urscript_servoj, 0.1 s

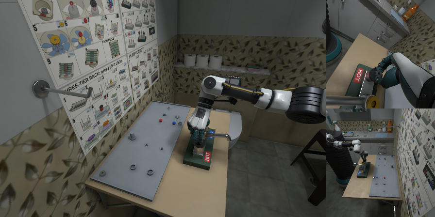R joints 30 44 62 74 -91 -79, 460 -478 132, 0 0 -100, 46 89 0, 17, tips 16 29 124, 24 61 126, 7 61 125, -10 43 56, -22 41 51. Torso joints 412. Base. Camera 560 57 638, 9 -83 -55, -100 -8 -3
servoj([0.5202, 0.7594, 1.0771, 1.2872, -1.5929, -1.3822])
rq_move(210)
set_thumb([0.016, 0.029, 0.124])
set_index([0.024, 0.061, 0.126])
set_middle([0.007, 0.061, 0.125])
set_ring([-0.010, 0.043, 0.056])
set_little([-0.022, 0.041, 0.051])
set_torso([0.412])
set_base([0.000, 0.000, 0.0000])

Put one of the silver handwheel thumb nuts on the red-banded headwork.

servoj([0.3867, 0.8101, 1.2309, 1.3283, -1.4276, -1.1474])
rq_move(253)
set_thumb([0.018, 0.050, 0.118])
set_index([0.022, 0.050, 0.122])
set_middle([0.006, 0.054, 0.122])
set_ring([-0.011, 0.042, 0.056])
set_base([0.000, 0.000, -0.0002])
